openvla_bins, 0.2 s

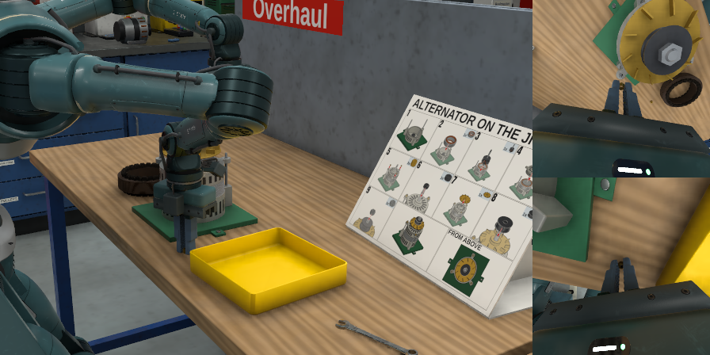R -150 129 1320, -1 95 30, 87 16 -46, 9. L -86 -99 1481, -1 95 31, -92 -13 38, 9. Base. Camera 547, 1 -95 -31

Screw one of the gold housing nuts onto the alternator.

128 127 128 129 128 128 0 128 129 128 128 128 128 1 128 128 128
